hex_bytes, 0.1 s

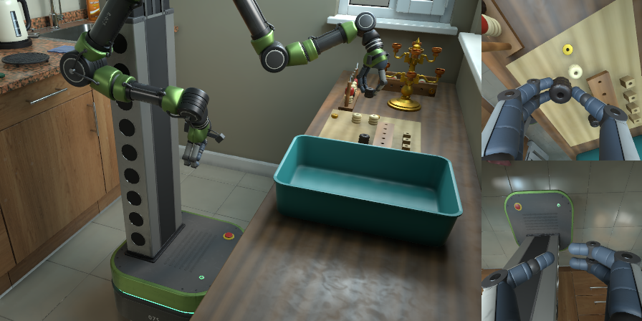R -126 634 1190, -12 99 3, -29 0 -96, 19, tips 0 -19 130, 12 18 131, -12 17 130. L 495 484 1521, 0 100 -1, 60 -1 -80, 26, tips 0 22 145, 12 -21 146, -12 -22 146. Base. Camera 1376, 1 46 89, 100 -3 0

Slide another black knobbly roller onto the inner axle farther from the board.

7FF7FB7FF800800800D8C8008008008008008008008008008DA73A7C8805811787E84800800800800800800800800800800800800
